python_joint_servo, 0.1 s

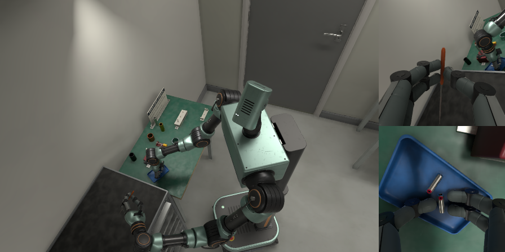R joints 23 3 54 3 -77 110, 529 -267 3, 0 -1 -100, -37 -93 1, 14, tips 0 -16 129, 12 15 131, -12 15 131. L joints 32 4 85 77 -85 -17, 614 41 427, 22 -95 -21, -71 0 -71, 0, tips 0 10 145, 12 -8 146, -12 -8 146. Torso joints 868. Base. Camera 293 512 1533, -1 -58 -81, -98 18 -12
right.servo_j([0.410, 0.054, 0.943, 0.044, -1.350, 1.919])
right.gripper.move(0.014)
right.move_thumb(0.000, -0.016, 0.129)
right.move_index(0.012, 0.015, 0.131)
right.move_middle(-0.012, 0.015, 0.131)
left.servo_j([0.559, 0.068, 1.484, 1.341, -1.476, -0.304])
left.gripper.move(0.000)
left.move_thumb(0.000, 0.010, 0.145)
left.move_index(0.012, -0.008, 0.146)
left.move_middle(-0.012, -0.008, 0.146)
torso.move(0.868)
base.move(0.000, 0.000, 0.000)

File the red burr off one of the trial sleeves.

right.servo_j([0.410, 0.054, 0.942, 0.045, -1.352, 1.923])
right.gripper.move(0.015)
right.move_thumb(0.000, -0.016, 0.130)
right.move_index(0.012, 0.015, 0.130)
right.move_middle(-0.012, 0.015, 0.130)
left.servo_j([0.561, 0.068, 1.481, 1.341, -1.476, -0.305])
left.move_thumb(0.000, -0.005, 0.138)
left.move_index(0.012, 0.004, 0.141)
left.move_middle(-0.012, 0.004, 0.140)
